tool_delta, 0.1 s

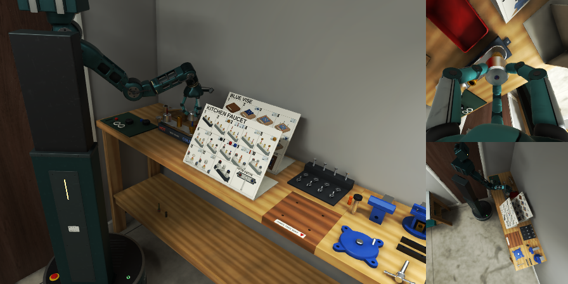R -72 618 1541, 0 100 0, -38 0 -92, 40, tips 0 -28 151, 23 13 152, -26 15 152. Base. Camera 791, 2 45 89, 100 -5 0

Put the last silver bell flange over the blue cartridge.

R500500522500500500485t500514494i479491491m520488490 B500500500
